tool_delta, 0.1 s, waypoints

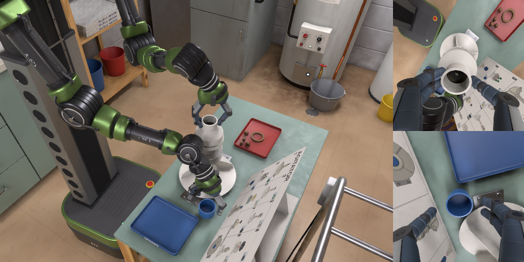R 36 912 556, 0 100 0, -76 0 65, 83, tips 0 -50 146, 12 49 147, -12 49 147. L 45 684 716, -2 100 0, 100 2 -1, 42, tips 0 27 143, 12 -32 146, -12 -32 146. Base. Camera 1722, 0 71 70, 100 0 0

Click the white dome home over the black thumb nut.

R500500518500500501493t500504500i500497500m500497500 L501499503500500500499t500501500i500499500m500499500 B500500500
